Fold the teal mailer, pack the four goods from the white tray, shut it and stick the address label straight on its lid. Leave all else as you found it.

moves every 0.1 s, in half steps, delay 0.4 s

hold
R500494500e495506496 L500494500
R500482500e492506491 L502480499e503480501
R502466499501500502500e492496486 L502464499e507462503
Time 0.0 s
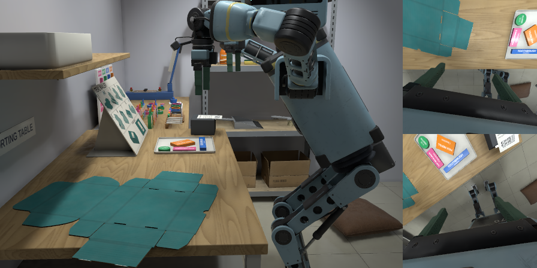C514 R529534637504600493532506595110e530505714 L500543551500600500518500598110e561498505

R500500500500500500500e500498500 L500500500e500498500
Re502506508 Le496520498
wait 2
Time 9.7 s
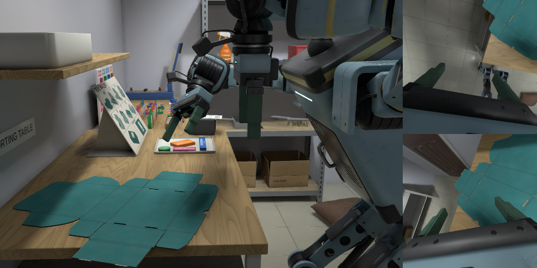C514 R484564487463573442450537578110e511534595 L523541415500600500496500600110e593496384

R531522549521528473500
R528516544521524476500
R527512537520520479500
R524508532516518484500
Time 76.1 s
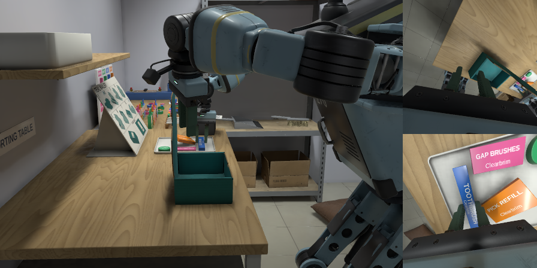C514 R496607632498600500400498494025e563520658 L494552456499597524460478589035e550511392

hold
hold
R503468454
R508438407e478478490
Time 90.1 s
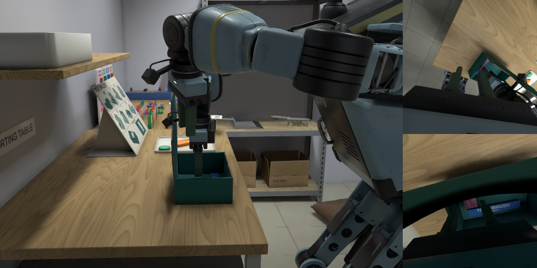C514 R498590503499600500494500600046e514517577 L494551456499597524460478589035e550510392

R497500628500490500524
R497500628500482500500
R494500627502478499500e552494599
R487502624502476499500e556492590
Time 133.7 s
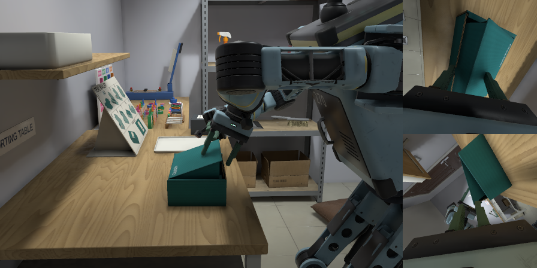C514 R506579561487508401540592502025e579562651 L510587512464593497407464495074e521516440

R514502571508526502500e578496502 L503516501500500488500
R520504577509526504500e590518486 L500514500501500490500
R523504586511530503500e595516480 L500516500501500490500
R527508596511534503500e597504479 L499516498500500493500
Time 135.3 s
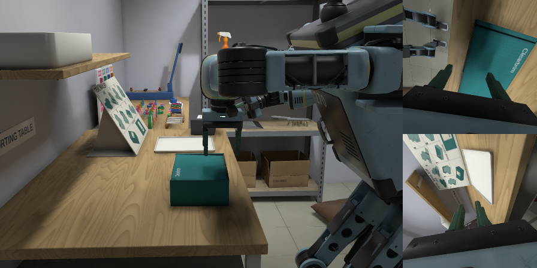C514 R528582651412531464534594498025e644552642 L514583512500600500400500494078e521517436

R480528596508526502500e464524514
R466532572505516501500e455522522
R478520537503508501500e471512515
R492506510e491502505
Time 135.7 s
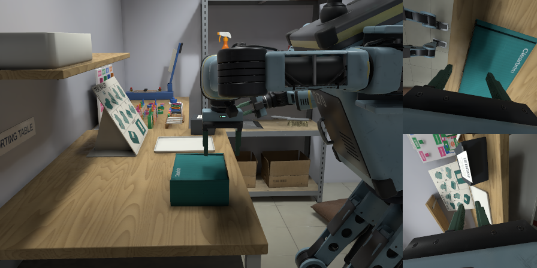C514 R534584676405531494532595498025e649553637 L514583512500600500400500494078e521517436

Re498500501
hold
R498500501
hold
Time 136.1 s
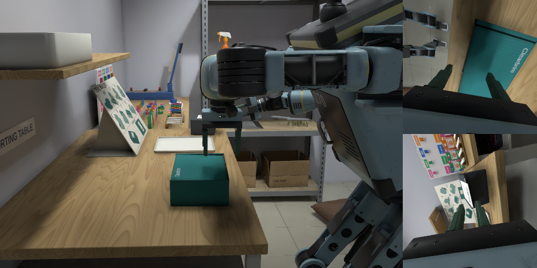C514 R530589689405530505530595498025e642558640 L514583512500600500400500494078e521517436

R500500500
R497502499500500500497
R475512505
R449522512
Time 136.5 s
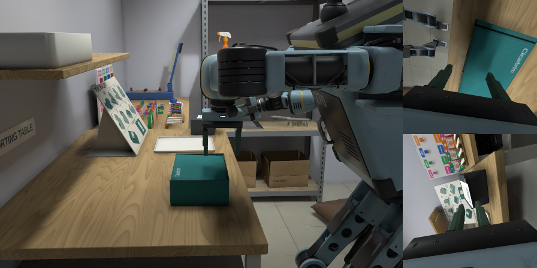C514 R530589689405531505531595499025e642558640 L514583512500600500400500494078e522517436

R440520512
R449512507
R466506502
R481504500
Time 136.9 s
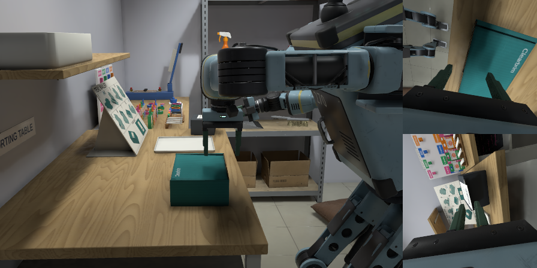C514 R526591689405530505530595499022e640559641 L514583511500600500400500494078e521517436

R491502501
hold
hold
R502500499500500500478
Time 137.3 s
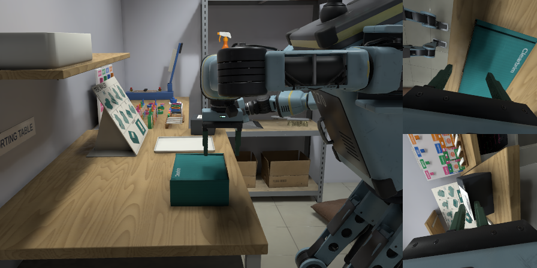C514 R516594691405531505531595498022e630561645 L514583512500600500400500494078e521517436

hold
hold
hold
R503514501500500496500
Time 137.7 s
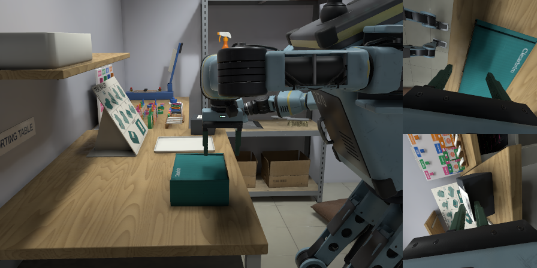C514 R515594691405531505531595498020e629561646 L514583512500600500400500494078e521517436

R507510500
R512502500
R522490498
R530476499
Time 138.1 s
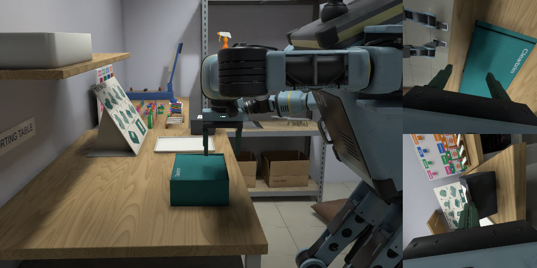C514 R515592691404529505529596498000e629562645 L514583511500600500400500494078e522517436

R530456496
R535442496e540454504
R520458498
hold
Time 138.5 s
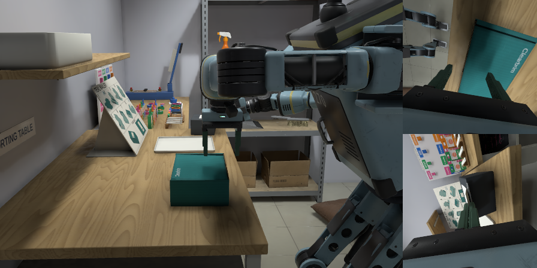C514 R518591691405530506530595498000e632560645 L514583512500600500400500494078e521517436

R497498499
hold
R502496496
R506474471
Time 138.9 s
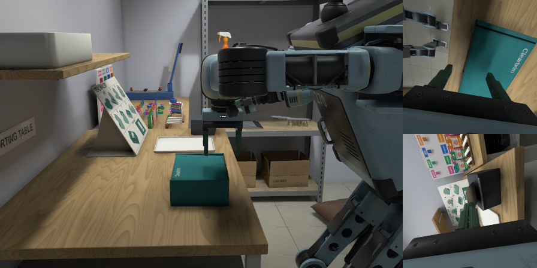C514 R523581690405531506531595498000e639552646 L515583511500600500400500494078e521517436

R505450439500498500500
R488456414
R469476405498498501500
R453492402
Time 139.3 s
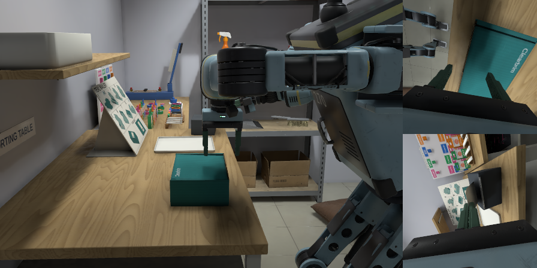C514 R523581690405531506531595498000e639552646 L514583512500600500400500494078e521517436

R449500402498498501500e442398555
R449502402e424414552
R450504404500498500500e420452541 L496500498500500500460
R451504406e421486531 L480496486500500500460
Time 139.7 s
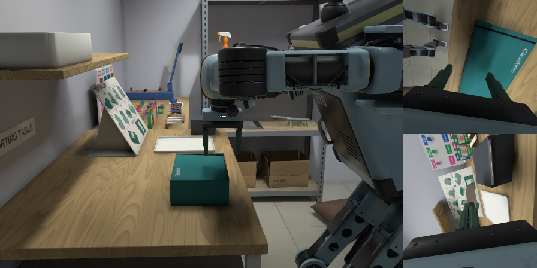C514 R519572671405531505530595499000e644538649 L514583511500600500400500494078e522517436

R449502407e420506526 L461492474500500500460
R451500406500498500500e419520520 L451488469500502500460
R451500406e411526515 L450490467500502500460e503500489
R450500409e398520512 L452492466500500500467e508494482
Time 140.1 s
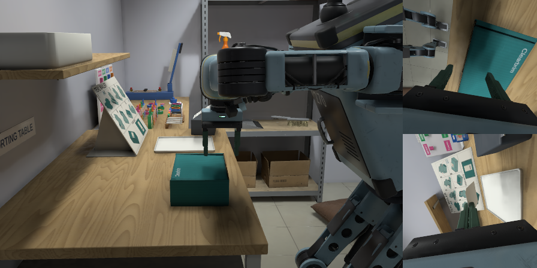C514 R507572650405530503530595499000e628520660 L514583511500600500400500495069e521517436

R449496407e378496505 L450488467500500500500
R451500406502498499500 L450492467
R454504407 L450494467500502500500
R461502402500498500500e344460460 L450490467
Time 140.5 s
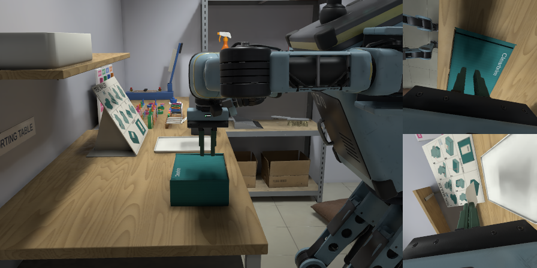C514 R495572629405530502530595499000e610524665 L503581504500600500400500495011e523517432

R470502399e360478448 L453490468
R484502421 L470492481
R494500450 L490496494
R499500468
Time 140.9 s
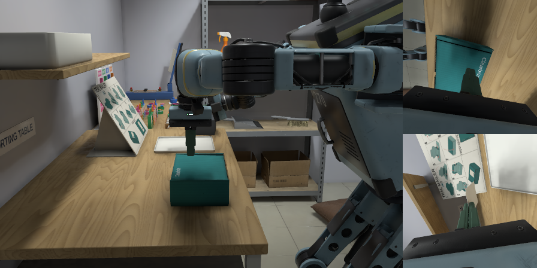C514 R484572608404530501530596500000e578518664 L492579497501600500400501496000e524515428

R501500467498498501500e481522488
R500500465e500552500
R499500470501498502500e497546495 L500502500
R500500477e486520488
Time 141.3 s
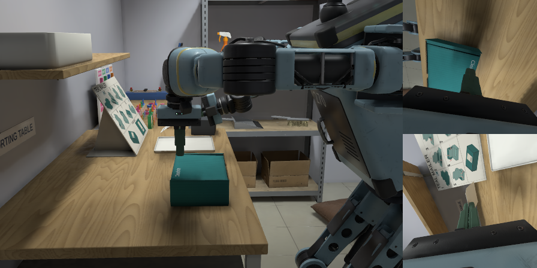C514 R481572593404529501529596500000e555515654 L486577494500600500400500496000e524515427

R499498487e487502489
R500502496
hold
hold
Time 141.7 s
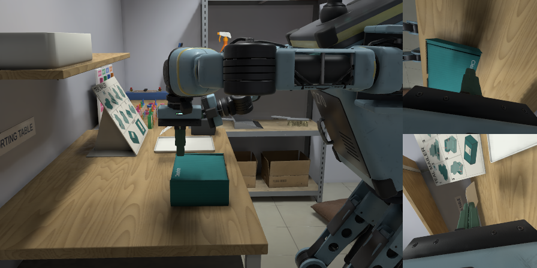C514 R480572586404529500529596500000e552523653 L487577494500600500400500496000e524515427

R499500498
R500496488500496504500
R500490472499492510500
R501484451499486517500e470502476
R504478428498478524500e456500466
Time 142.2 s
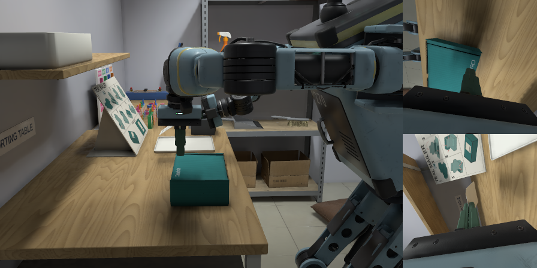C514 R480572585404528500528596501000e551523651 L487577494500600500400500496000e524515427

R510470408496472528500e450500460
R523466398492468530500e448506447
R536464392491464531500e448504445
R546466394488462530500e450504444
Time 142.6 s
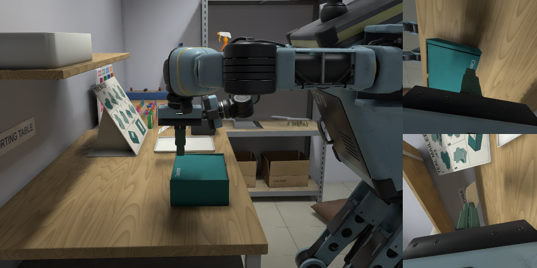C514 R480570579402521494521598502000e547523649 L487577494500600500400500496000e524515427

R552466404487464529500e456506445
R552472420488468523500e464504451
R548478439489472516500e475502461
R532486460490480511500e485502474
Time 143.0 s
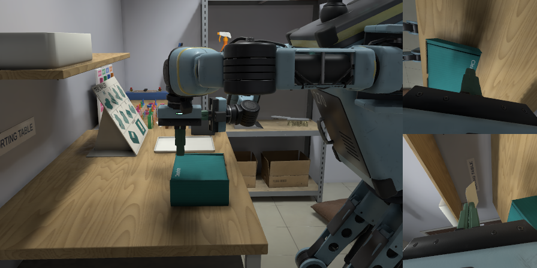C514 R486562554406495466495600498000e536524638 L487577494500600500400500496000e524515427

R517492481e492502486
R506498494499498503500
hold
hold
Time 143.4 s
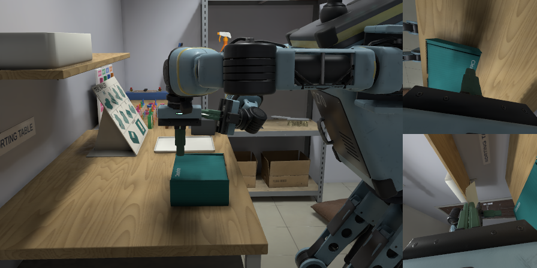C514 R497557537418477447481597487000e527525628 L487577494500600500400500496000e524515427

R498500501
R494500506
R488500514502502499500
R480500526501506497500
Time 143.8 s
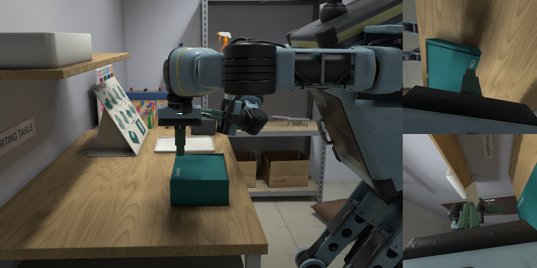C514 R498556536420475446479597485000e526525626 L487577494500600500400500496000e524515427

R471500538502510496500
R464498549502512496500
R459496560502514496500
R454494571502516496500
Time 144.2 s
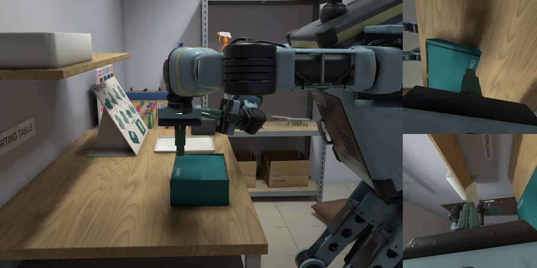C514 R496556538419475447480597486000e527524627 L487577494500600500400500496000e524515427

R451492582504518495500
R453490593503520493500
R455488604503522493500
R458486613503524493500
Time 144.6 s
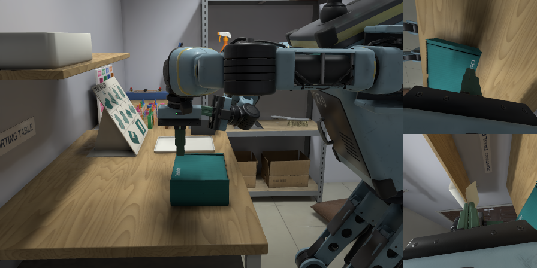C514 R488555550414479454481598489000e532521634 L487577494500600500400500496000e524515427

R462484620503524493500
R470486625504524491500e579478551
R480490626503524489500e583486546
R489492625501524490500e589500545
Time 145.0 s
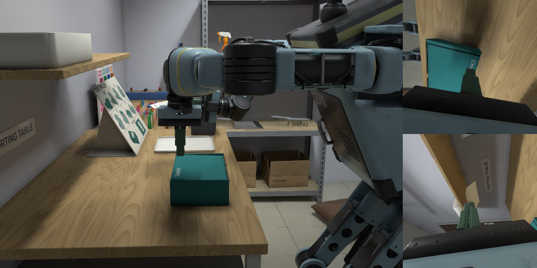C514 R478553572407484468485599494000e543515646 L487577494500600500400500496000e524515427

R497498616501522490500e589512540
R503506598502518492500e579520532
R508510579502514492500e566526521
R507512559500510493500e553526515
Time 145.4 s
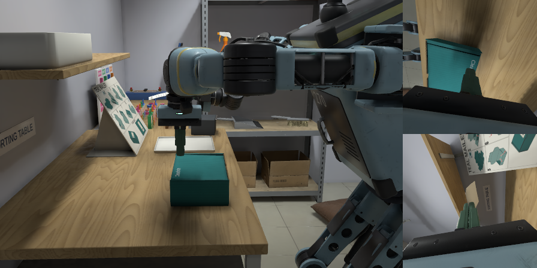C514 R473550600401491486491600498000e561511657 L487577494500600500400500496000e524515427

R507512540500506493500e540524509
R507512528501504495500
R505510520501502497500e528526504
R504512514500500496500e531536500
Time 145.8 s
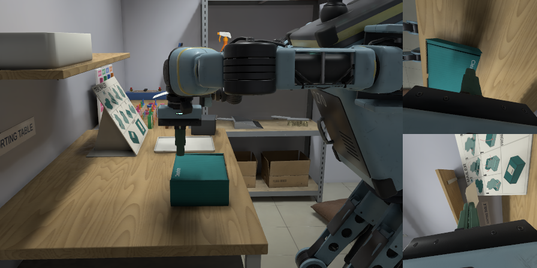C514 R474552620400498498498600500000e579515664 L487577494500600500400500496000e524515427

R503510510e531544498
R503506505501500497500e535560496
R502508503501500497500e533564492
R501514502500498496500e525552492
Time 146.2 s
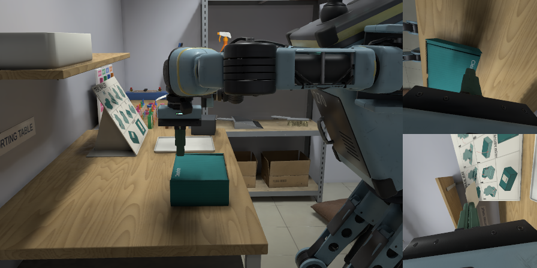C514 R475554625400501500501600500000e587521665 L487577494500600500400500496000e524515427

R500514500500498496500e520546490
R500512496500498496500e514536492
R501512490501496495500e506522494
R501510490e502514496
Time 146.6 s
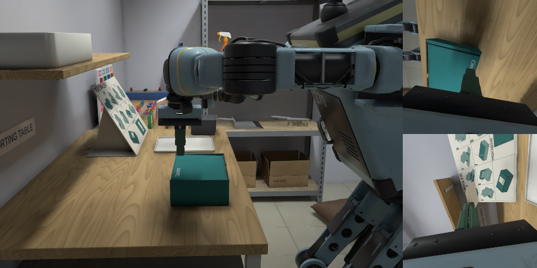C514 R476557626400505500505600500000e594533664 L487577494500600500400500496000e524515427

R500506493501498497500e501508497
R498502497e500502500
hold
hold
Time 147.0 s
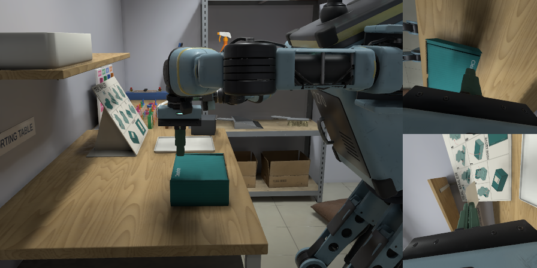C514 R476560625400508497508600500000e597540663 L487577494500600500400500496000e524515427

hold
R504508463500502504500
R506518424500504507500
R508518407499504510500
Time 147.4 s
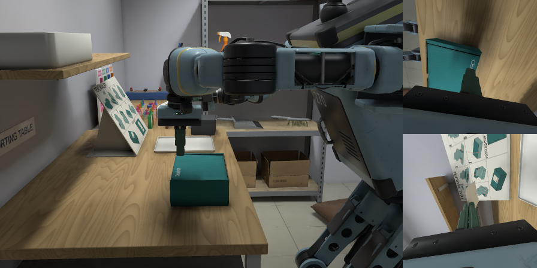C514 R476560624400509497509600500000e597541662 L487577494500600500400500496000e524515427

R508518404499504510500
R512516402499504510500
R514514403501504509500
R516512402501500502500
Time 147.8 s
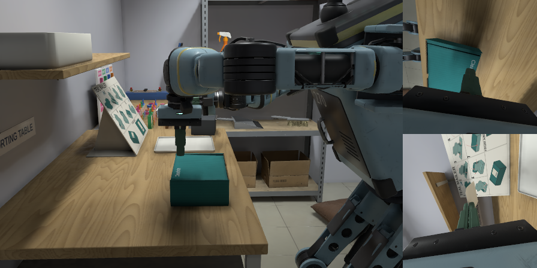C514 R476563613400505499505600500000e594548660 L487577494500600500400500496000e524515427

R515512405500498493500
R514512406498498489500
R513510401500498488500
R518510401500498488500
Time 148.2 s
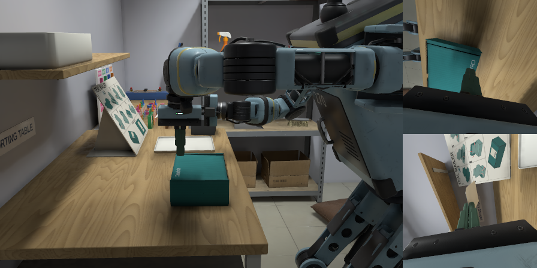C514 R479566591400499501499600500000e589570646 L487577494500600500400500496000e524515427

R526510403500498488500
R536508404500498488500
R543508407500498488500
R551508414500498488500
